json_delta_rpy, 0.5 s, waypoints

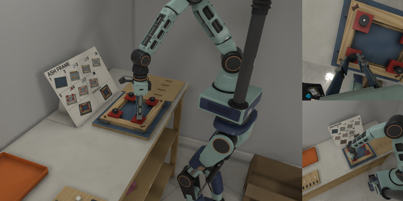R 310 355 73, 1 2 -100, 74 -68 -1, 30. Base. Camera -371 1191 772, 51 -70 -50, -80 -61 4

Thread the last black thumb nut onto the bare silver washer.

{"arm": {"position": {"x": 5.1, "y": -3.0, "z": -2.0}, "rotation": {"roll": 0.2, "pitch": 0.2, "yaw": 0.0}, "grip": 0.15}, "base": {"forward": -0.1, "left": 0.1, "turn_left": 0.0}}
